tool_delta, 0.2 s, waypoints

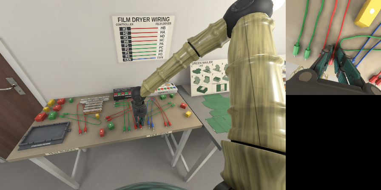R -21 588 459, 0 100 -3, 96 1 27, 18. Base. Head -17 38. Camera 610, 0 61 79, 100 0 0

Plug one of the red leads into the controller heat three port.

R500500501500500500501 B500500500
